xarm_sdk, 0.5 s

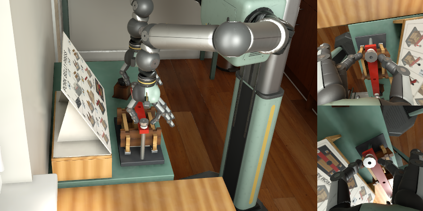R 432 -75 191, 1 0 -100, -79 61 0, 38, tips 0 -29 145, 23 94 136, 0 26 146, -23 93 137. L 497 166 192, 0 0 -100, 89 -46 0, 37, tips 0 28 145, 23 -94 136, 0 -26 147, -23 -93 137. Base. Camera 1033 1304 1078, -38 -74 -55, -91 42 6
right.set_servo_cartesian([432.3, -75.2, 191.2, -179.8, 0.3, -127.4])
right.set_gripper_position(254)
right.move_thumb(0.0, -29.1, 145.3)
right.move_index(23.0, 94.5, 135.9)
right.move_middle(0.0, 26.2, 146.5)
right.move_ring(-23.0, 92.7, 136.6)
left.set_servo_cartesian([497.2, 165.7, 192.0, -179.8, -0.1, 62.9])
left.set_gripper_position(248)
left.move_thumb(0.0, 28.4, 144.9)
left.move_index(23.0, -93.7, 136.4)
left.move_middle(0.0, -26.0, 146.6)
left.move_ring(-23.0, -93.5, 136.7)
base.move(0.0, 0.0, 0.0)

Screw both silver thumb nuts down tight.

right.set_servo_cartesian([432.2, -75.9, 190.9, -179.6, 0.2, -60.1])
right.set_gripper_position(250)
right.move_thumb(0.0, -29.3, 145.2)
right.move_index(23.0, 102.4, 129.7)
right.move_middle(0.0, 26.3, 146.4)
right.move_ring(-23.0, 102.5, 128.9)
left.set_servo_cartesian([498.0, 164.5, 192.3, -180.2, -0.4, 130.0])
left.move_index(23.0, -102.3, 129.0)
left.move_middle(0.0, -26.2, 146.6)
left.move_ring(-23.0, -102.0, 129.4)
